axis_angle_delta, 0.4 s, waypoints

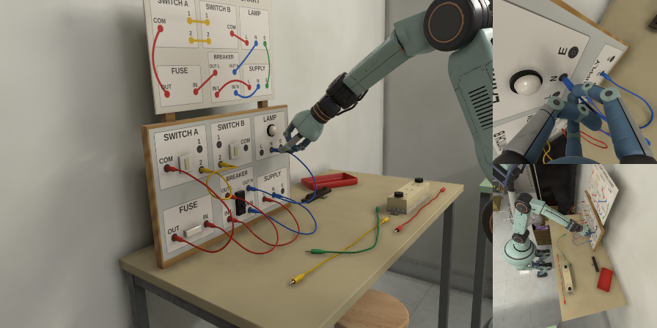R 589 -113 215, 74 13 -66, -67 11 -73, 12, tips 0 28 101, 7 0 141, -7 0 142. Base. Camera -84 804 425, 65 -73 -21, -75 -66 -6

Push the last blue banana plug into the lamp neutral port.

position: 0.0 0.1 -0.1; rotation: 0.02 -0.98 -0.20 12.0; gripper: 1.1; thumb: 0.0 0.0 -0.1; index: -1.3 -0.2 -0.8; middle: 1.3 -0.2 -0.7
base: 0.0 0.0 0.0
